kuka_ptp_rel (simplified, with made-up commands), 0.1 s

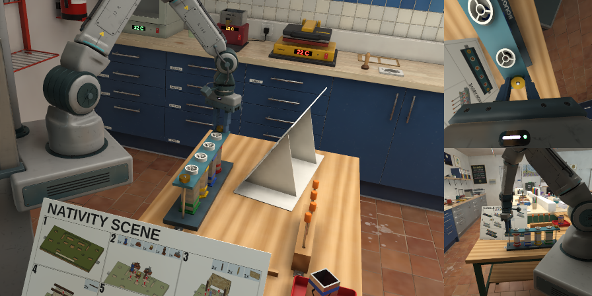R joints -21 34 -34 114 30 40 129, 518 -45 150, 1 0 -100, -35 94 0, 29. Torso joints 575. Base. Camera -243 -1072 714, 54 71 -45, 82 -57 8

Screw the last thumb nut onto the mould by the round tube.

PTP_REL {A1 -1.79, A2 0.90, A3 -2.69, A4 0.15, A5 3.13, A6 0.86, A7 9.63}
GRIP(0.0)
